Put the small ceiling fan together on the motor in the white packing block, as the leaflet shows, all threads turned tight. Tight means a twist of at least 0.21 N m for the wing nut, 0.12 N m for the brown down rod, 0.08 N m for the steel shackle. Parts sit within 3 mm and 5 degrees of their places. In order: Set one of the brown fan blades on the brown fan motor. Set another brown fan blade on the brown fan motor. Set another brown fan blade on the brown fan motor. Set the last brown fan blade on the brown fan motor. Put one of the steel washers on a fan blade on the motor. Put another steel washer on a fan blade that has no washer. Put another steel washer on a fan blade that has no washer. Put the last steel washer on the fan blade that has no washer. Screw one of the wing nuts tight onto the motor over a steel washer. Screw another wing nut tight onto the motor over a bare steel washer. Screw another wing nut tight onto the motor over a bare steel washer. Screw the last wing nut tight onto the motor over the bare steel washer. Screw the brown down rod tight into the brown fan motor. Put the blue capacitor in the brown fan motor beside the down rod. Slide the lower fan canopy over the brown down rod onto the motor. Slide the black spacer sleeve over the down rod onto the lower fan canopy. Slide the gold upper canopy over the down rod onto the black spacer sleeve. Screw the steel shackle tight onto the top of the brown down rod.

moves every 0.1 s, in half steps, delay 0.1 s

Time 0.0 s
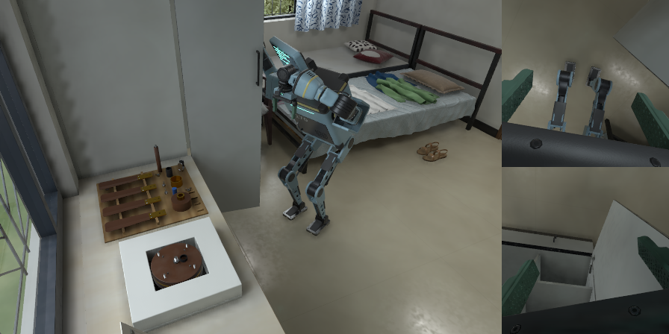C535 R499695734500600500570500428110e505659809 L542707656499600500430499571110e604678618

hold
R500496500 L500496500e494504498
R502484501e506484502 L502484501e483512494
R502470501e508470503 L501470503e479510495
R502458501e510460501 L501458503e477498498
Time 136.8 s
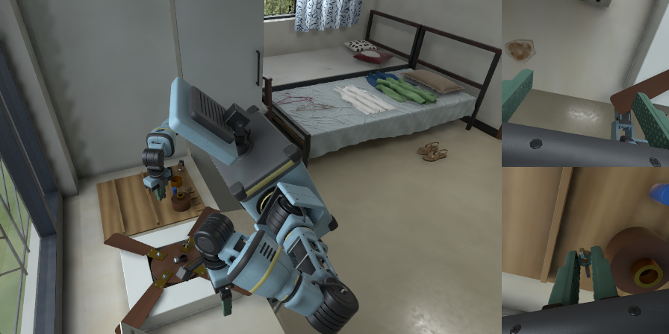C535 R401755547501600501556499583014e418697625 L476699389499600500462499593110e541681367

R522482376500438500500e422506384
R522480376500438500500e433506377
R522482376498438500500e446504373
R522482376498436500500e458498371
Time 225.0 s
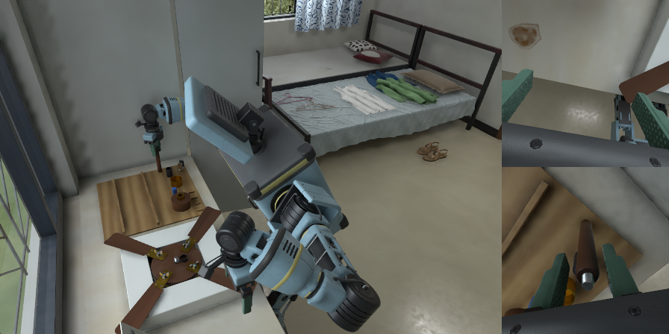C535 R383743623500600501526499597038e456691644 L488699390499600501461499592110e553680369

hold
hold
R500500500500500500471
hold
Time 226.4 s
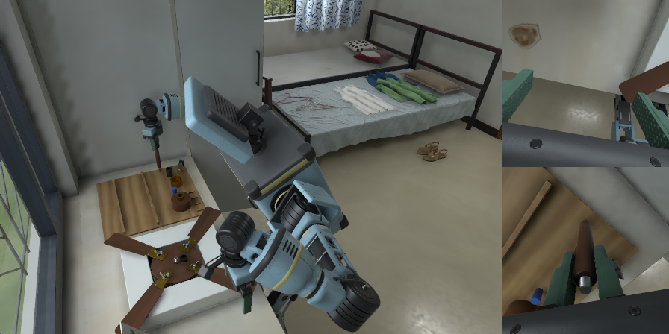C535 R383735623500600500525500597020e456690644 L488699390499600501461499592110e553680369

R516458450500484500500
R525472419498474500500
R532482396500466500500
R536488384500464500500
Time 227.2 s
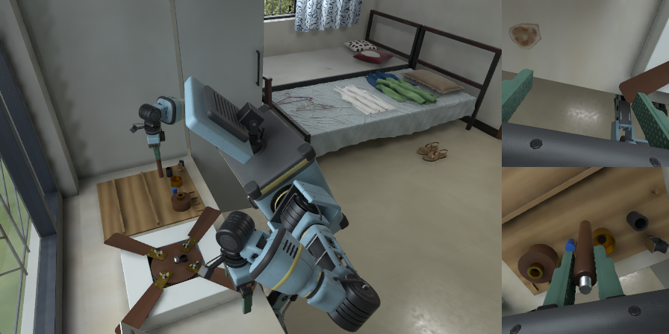C535 R395725583500600500481500598020e446688640 L488699390499600501461499592110e553680369

R539488378500462500500e433474451
R537486380500462500500e430472441
R537490380500462500500e426474430
R537490378498462500500e426472416
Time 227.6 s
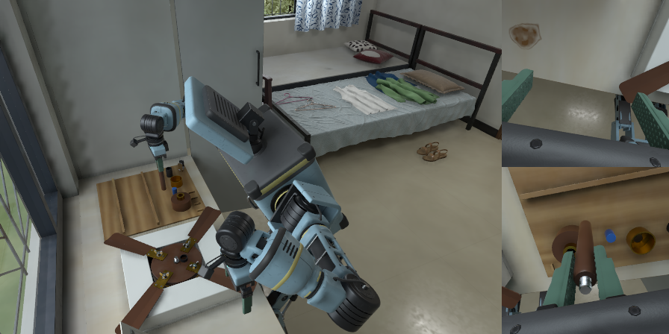C535 R403723556500600500454500589020e431683629 L488699390499600501461499592110e553680369

R535490380498462500500
R535488380500462500500
R535488380500462500500e440474388
R537490378500462500500e449476383
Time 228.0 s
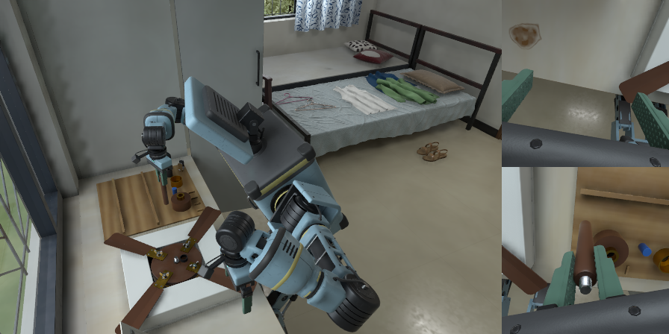C535 R411720530500600500430500571020e416677609 L488699390499600500461499592110e553680369

R537490380500462500500e460478380
R537488380498462500500e471482374
R535488380498462500500e481486376
R535490380500462500500e491488373
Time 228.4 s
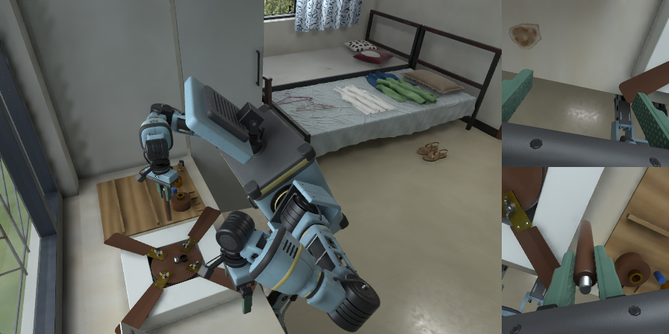C535 R419718503500600500412500548020e406672582 L488699390499600500461499592110e553680369

R535490378500462500500e504486371
R537490380498462500500e513490379
R536492386498464500500e522494382
R531490393498468500500e528492395
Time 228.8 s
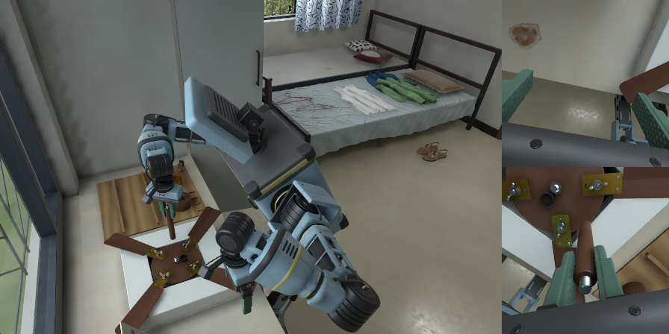C535 R427716477501600500402500521020e407670554 L488699390499600501461499592110e553680369

R522502422500476500500
R512506451498484502500
R503512478498492500500
R499508494
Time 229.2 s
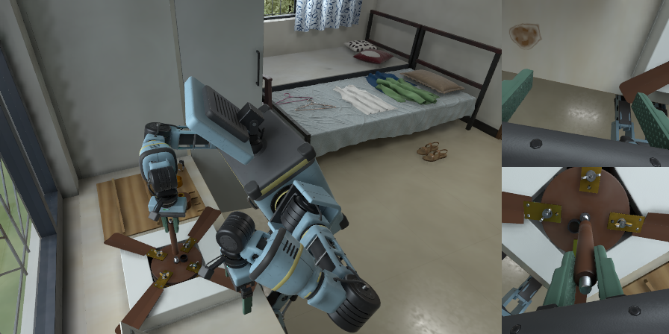C535 R431717462500600500400500505020e412670536 L488699390499600501461499592110e553680369

R498504500
hold
hold
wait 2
R500504500
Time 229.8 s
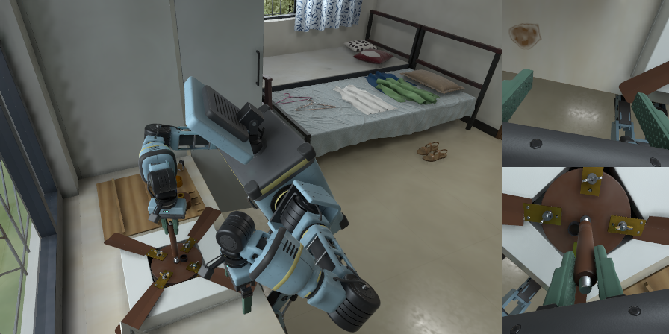C535 R431718461501600500400501504020e412671535 L488699390499600501461499592110e553680369

R500508500
R500510500
R498510500
R500510500
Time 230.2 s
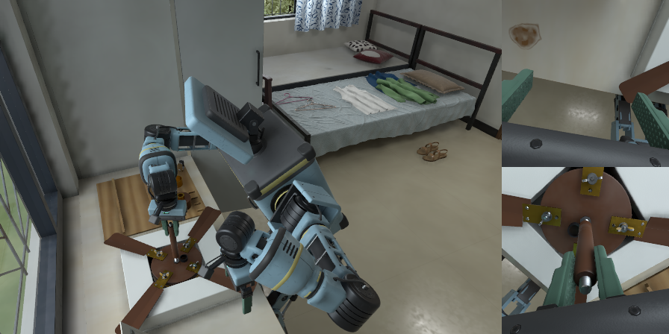C535 R431720461501600500400501504020e411672535 L488699390499600501461499592110e553680369

R500510500
R500510500
R500510500
R500508500
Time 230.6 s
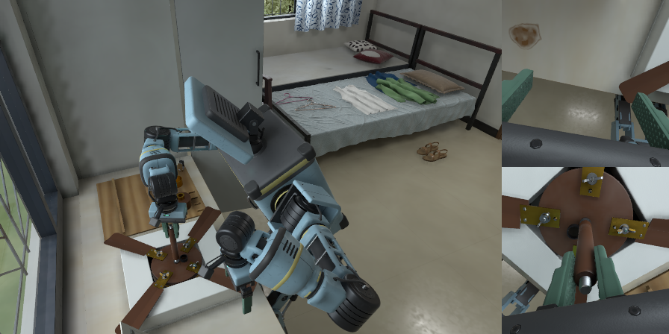C535 R431723461501600500400501504020e411673535 L488699390499600501461499592110e553680369

R500508500
R500508500
hold
hold
R502504500500550502500e500490500
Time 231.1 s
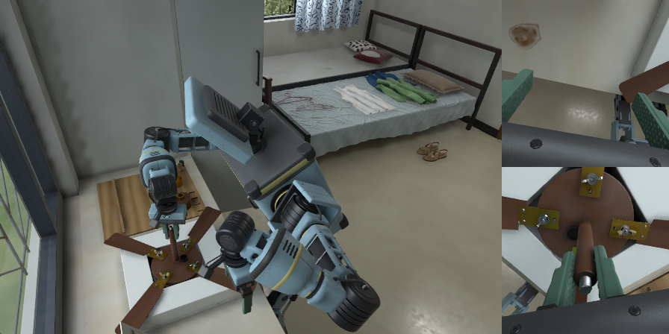C535 R431724461501600500400501505020e411674535 L488699390499600501461499592110e553680369

R502504500500600502500
R500504500500618502500e504484499
R500504500500618502500
R500504500499620504500e504482503
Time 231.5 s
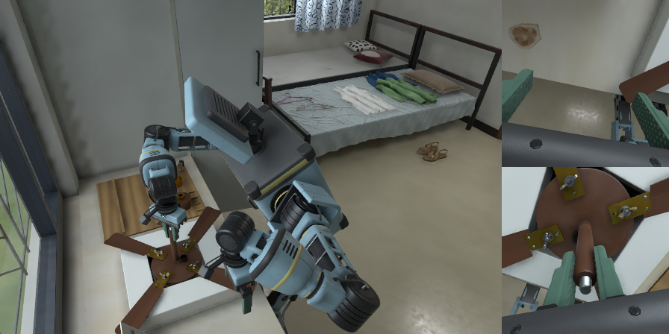C535 R431724461501600500419501559020e411672536 L488699390499600501461499592110e553680369

R500504500499622504500
R500504502501620504500e507480497
R500504502502620502500
R500504502502620502500e509476497
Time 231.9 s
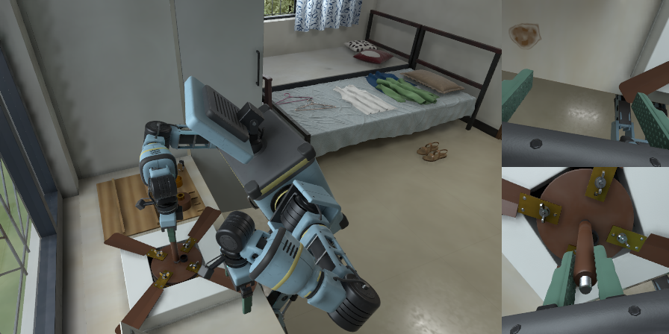C535 R431724461501600499496501600020e412668536 L488699390499600501461499592110e553680369

R500504502502622502500
R500504502502620502500e509478497
R500504502501620504500
R500504502501620504500e511476496
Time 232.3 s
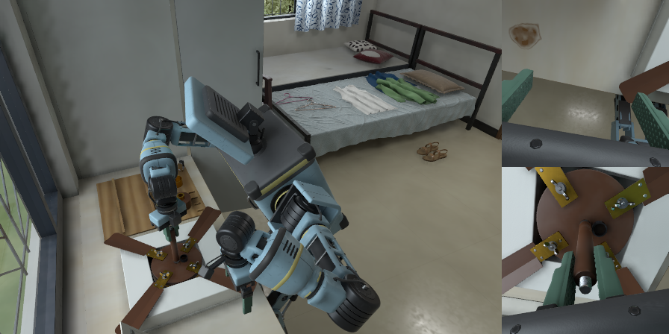C535 R431724461501600499576500566020e413664536 L488699390499600501461499592110e553680369

R500504502500620502500e512470500
R500504502500620502500
R500504502501620504500e513476494
R500506502501620504500e515472496
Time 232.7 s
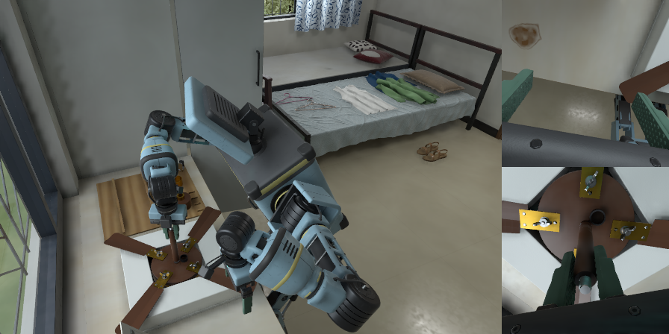C535 R431724461501600500598499482020e416659536 L488699390499600501461499592110e553680369

R498506502499620504500
R498506502501620504500e519468495
R498506502501620504500
R497506504501620504500e526464492
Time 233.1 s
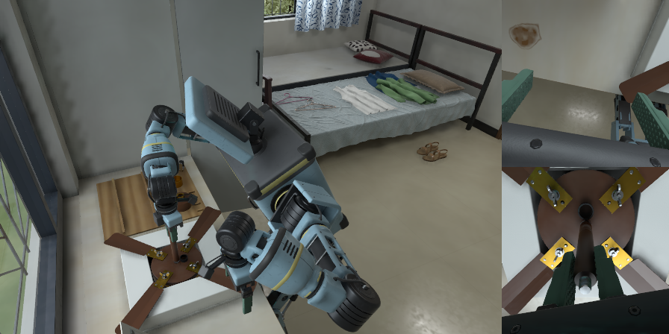C535 R431724461501600499547499412020e419653535 L488699390499600501461499592110e553680369

R497506504501620504500
R497506504504620503500e528466488
R497506504502612502500
R497506504502570502500
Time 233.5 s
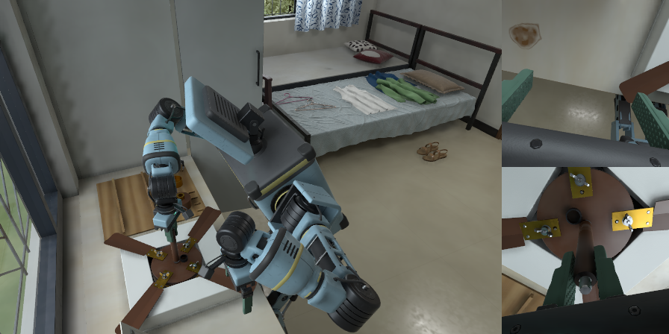C535 R431724461501600499460500408020e424645534 L488699390499600501461499592110e553680369

R497506504504518503510
R497506504504456501500
R500506502502404500500e481524505
R500500500500384498500
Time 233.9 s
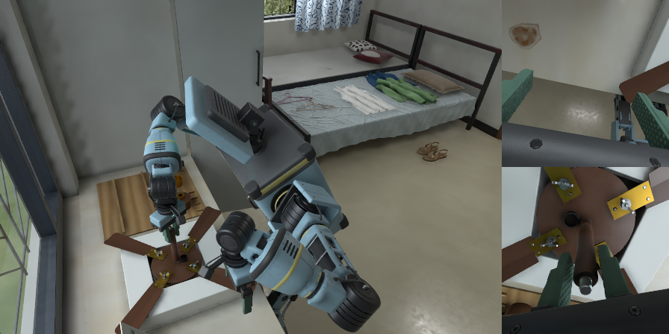C535 R431725461501600500446500416030e424645534 L488699390499600501461499592110e553680369

R500498500502382498500e479530505
R500500500502380500500
R500500498500380500500e481530503
R500500500500382498500
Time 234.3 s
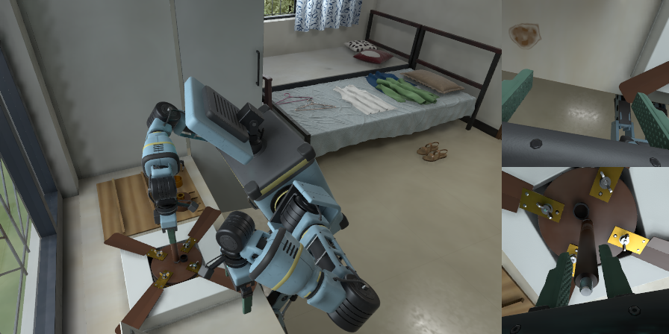C535 R431725461500600500531500405030e420651535 L488699390499600501461499592110e553681369

R500500500502382498500e485526504
R500502500502380498500
R500500498502380498500e488528498
R500500500500382498500
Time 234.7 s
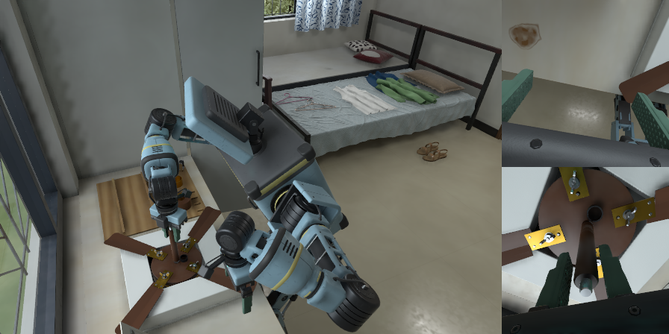C535 R431725461500600500594500465030e416658536 L488699390499600501461499592110e553680369

R500500500500382498500e491518503
R500502500502382498500
R502500498502380500500
R502500498500380498500e492524501
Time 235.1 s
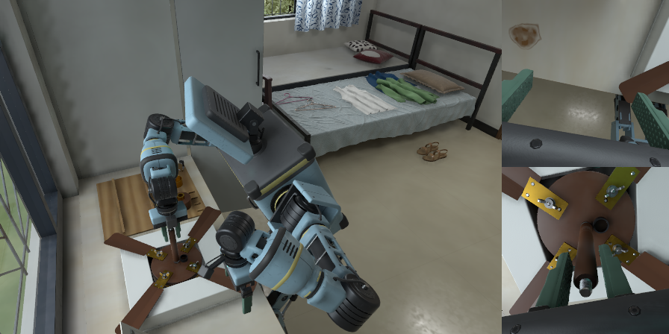C535 R431725461500600500586500551030e414663536 L488699390499600501461499592110e553680369

R500500500500382498500
R500500500500380498500e493518503
R500500500500380498500
R500500500502382500500e496516499
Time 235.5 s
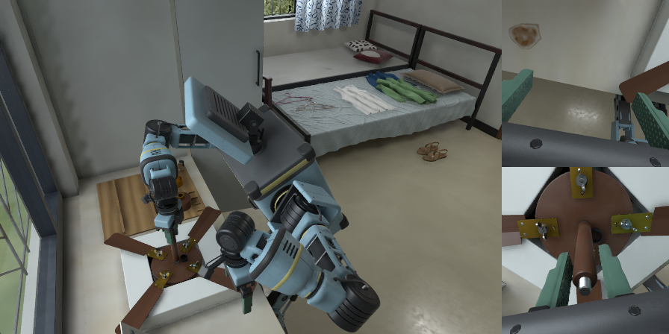C535 R431725461500600500513500599030e412668536 L488699390499600501461499592110e553680369

R500500500500382500500
R500500500500380498500e496516499
R500500500502382498500
R500500500502384500500e499510496
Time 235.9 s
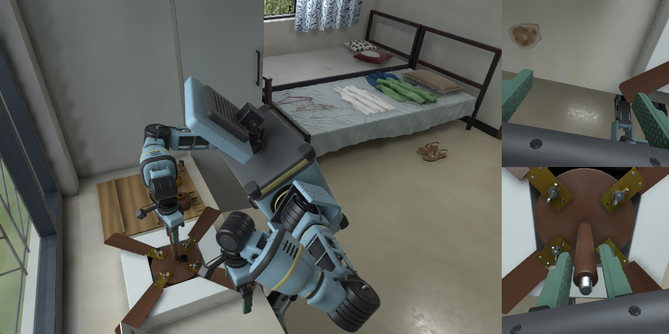C535 R431725461500600499431501572030e411672536 L488699390499600501461499592110e553680369

R502502498500390498500
R500500500500430498500
R500500500500478500478
R500500500500538502500e502488500
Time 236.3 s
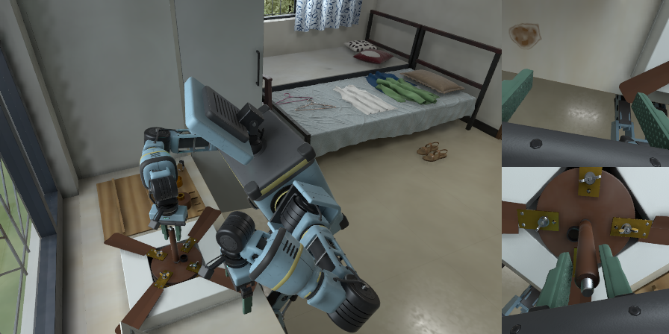C535 R431725461500600500400500507030e411675535 L488699390499600501461499592110e553681369

R500500500500588502500
R500500500500612502500
R500500500500616502500e504482503
R500500500499618504500
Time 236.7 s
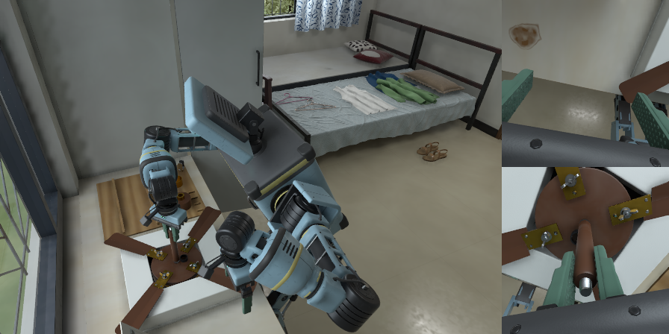C535 R431725461501600500417501556021e411673535 L488699390499600501461499592110e553680369

R500500500499620504500e504482503
R500500500499620504500e506478499
R500500500499620504500
R500500502501620504500e506480501
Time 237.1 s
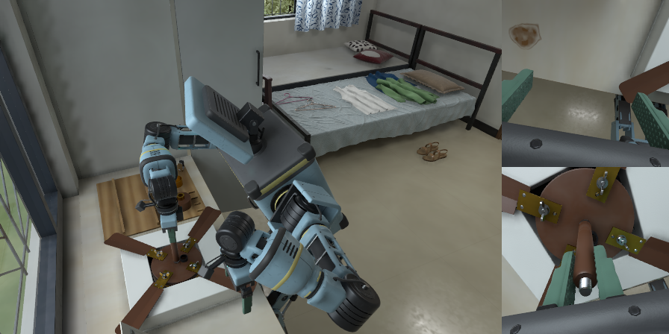C535 R431725461501600499492501600020e412669536 L488699390499600501461499592110e553680369

R500502502502620502500e509476497
R500502502500618502500
R500502502500618502500e509478497
R500502502502620502500
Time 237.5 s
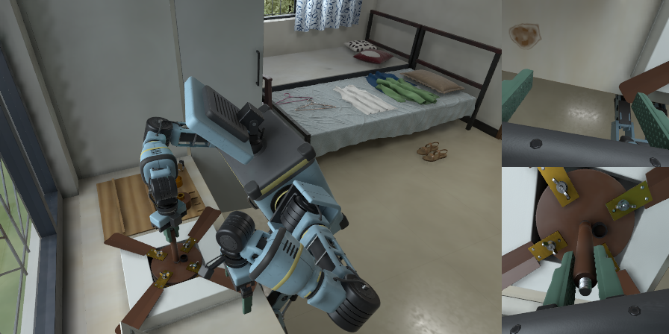C535 R431725461500600499573500568020e413665536 L488699390499600501461499592110e553680369

R500502502502620502500e513472494
R500502502499618504500
R500502502499618504500
R500502502501620504500e515472496
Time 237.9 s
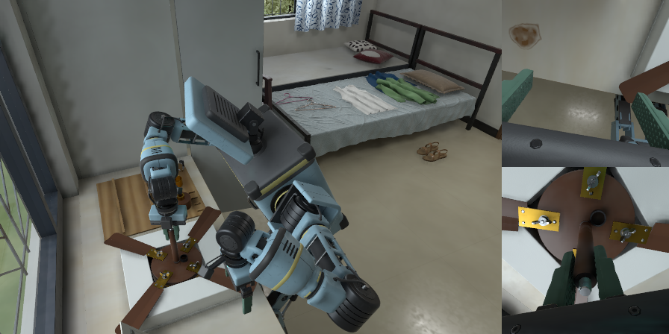C535 R431725461501600500599499486020e415660536 L488699390499600501461499592110e553680369

R500502502501620504500
R500502502501620504500e519466495
R498502502501618504500
R498502502501618504500e523464493
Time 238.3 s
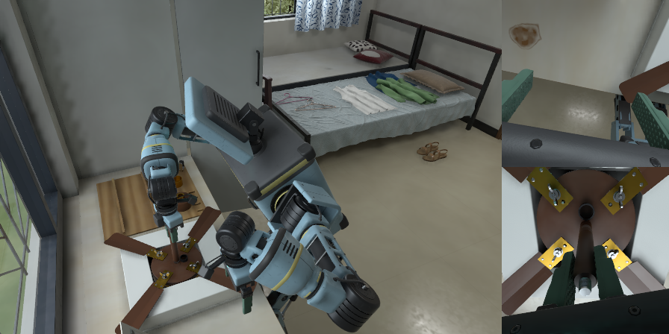C535 R431725461501600500550499413020e418654535 L488699390499600501461499592110e553680369

R497502504501618504500
R497502504501620504500e528464490
R497502504504616503500
R499502504502578502500
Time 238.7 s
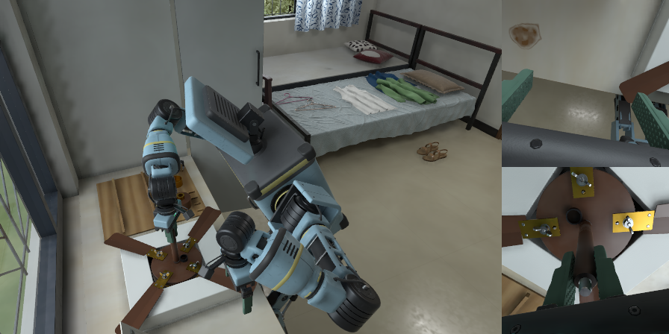C535 R431725461501600499463499407020e423647535 L488699390499600501461499592110e553680369

R499502504502532502500
hold
hold
R500500500500500500500
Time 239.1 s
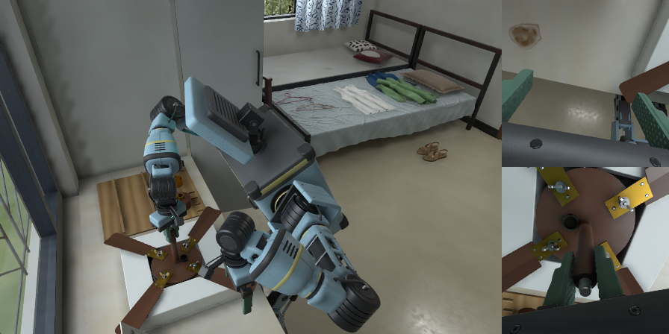C535 R431725461501600499433500426020e425644534 L488699390499600501461499592110e553680369

hold
hold
hold
R500500502502490500510
R500500502502448500500e475532504
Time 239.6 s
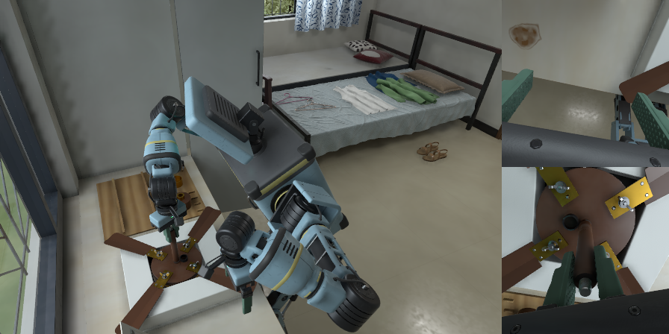C535 R431725461501600499433500426020e425644534 L488699390499600501461499592110e553680369

R500502502502404500500
R498502502502384498500
R500500500502380498500e481532503
R500498498500380498500
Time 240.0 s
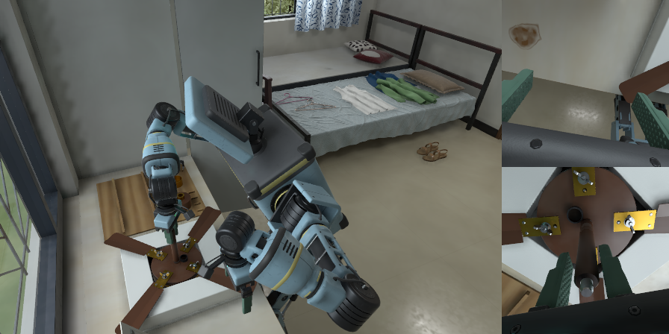C535 R431725462500600500486500401030e419652535 L488699391499600501461499592110e553680369

R502500498500382498500e486528500
R500500500502382498500
R500500500502382498500e490522500
R500500500500380498500
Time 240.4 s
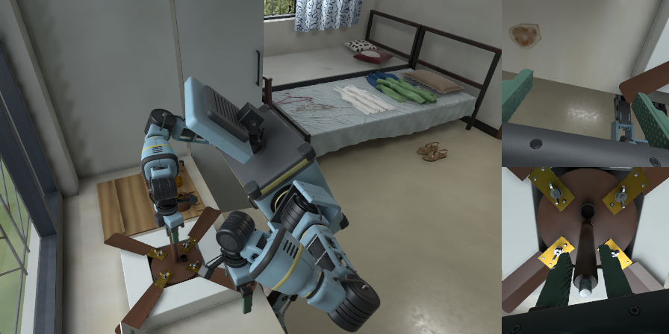C535 R431725461500600500569500427030e416658536 L488699390499600501461499592110e553680369

R500500500500380498500
R500502500500380498500e492522499
R500500498500382500500
R500500500502382500500
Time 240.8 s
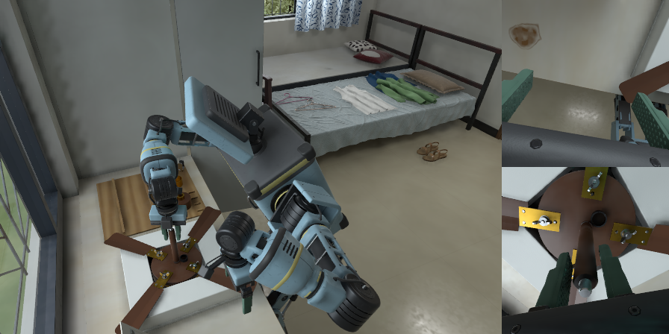C535 R431725461500600500600500509030e414664536 L488699390499600501461499592110e553680369

R500500500502382498500e494520499
R500500500502380498500
R500500498500380498500e496516497
R502502500500382498500
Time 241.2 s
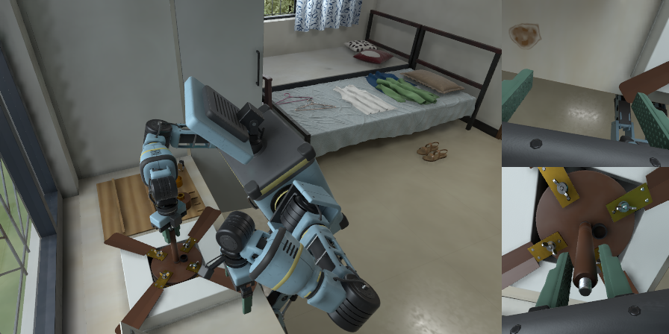C535 R431725461500600500555500584030e412668536 L488699390499600501461499592110e553680369

R500500500500380500500e496514501
R500500500500380500500
R502498498502382498500
R500500500502384498500e498512498
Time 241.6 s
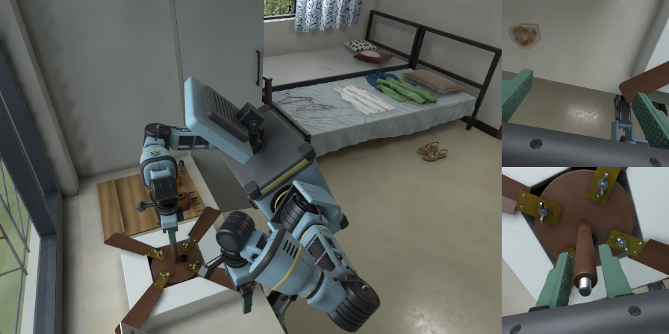C535 R431725461500600499468501595030e411672536 L488699390499600501461499592110e553680369

R500500500500386498500
R500500500500386498500
R500502500500390498500e498510500
R500500500500424500500
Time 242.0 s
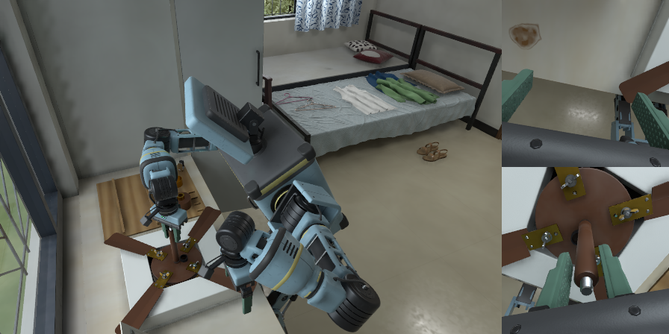C535 R431725461501600500407501537030e411676535 L488699390499600501461499592110e553680369

R500500500500474500479
R500500500500534500500
R500500500500584502500
R502500500500608502500e502488500
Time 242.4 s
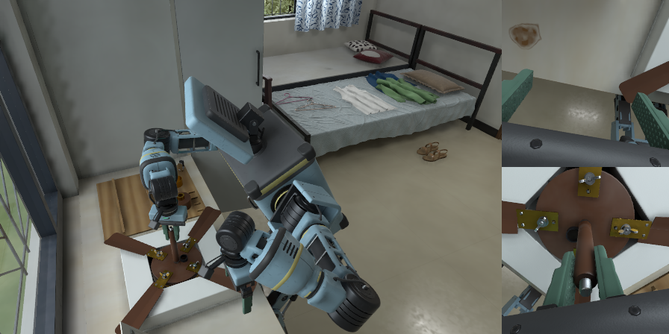C535 R431725461501600500401501516021e411676535 L488699390499600501461499592110e553680369

R500500500500614502500
R500500500499614504500e502484500
R500500500499616504500e504480503
R500500500499618504500
